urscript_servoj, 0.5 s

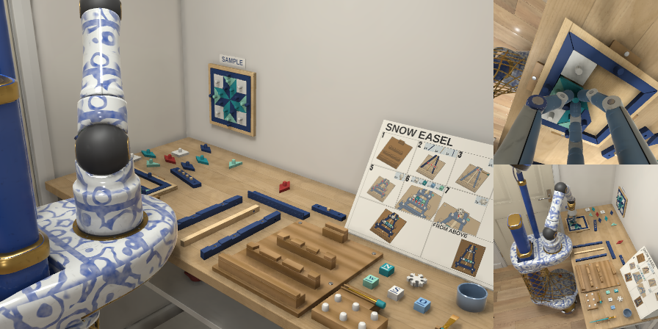R joints -51 36 7 111 -8 33 63, 297 368 44, 1 1 -100, 100 1 1, 8, tips 0 -12 146, 10 6 147, -10 6 146. Torso joints 533. Base. Camera -516 -963 696, 67 64 -37, 69 -72 0
servoj([-0.8976, 0.6228, 0.1247, 1.9404, -0.1316, 0.5694, 1.1037])
rq_move(241)
set_thumb([0.000, -0.012, 0.146])
set_index([0.010, 0.006, 0.147])
set_middle([-0.010, 0.006, 0.146])
set_torso([0.533])
set_base([0.000, 0.000, 0.0000])

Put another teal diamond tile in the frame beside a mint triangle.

servoj([-0.8887, 0.6448, 0.1273, 1.9482, -0.1328, 0.5300, 1.0896])
rq_move(255)
set_thumb([0.000, -0.007, 0.143])
set_index([0.001, 0.001, 0.141])
set_middle([-0.002, 0.001, 0.141])
set_base([0.000, 0.000, -0.0001])
